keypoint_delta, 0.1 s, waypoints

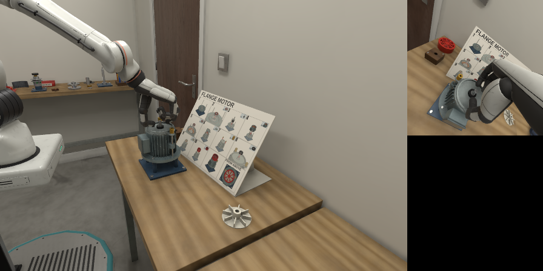R -152 332 821, 1 100 1, 87 -2 50, 22, tips 24 36 155, 24 97 156, 9 62 105, -14 57 93, -30 56 84. Base. Camera 512, 1 41 91, 100 -3 0

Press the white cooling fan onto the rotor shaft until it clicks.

R498474501503501499503500499t500499500i500500500m500500500r500500500l500500500 B500500500
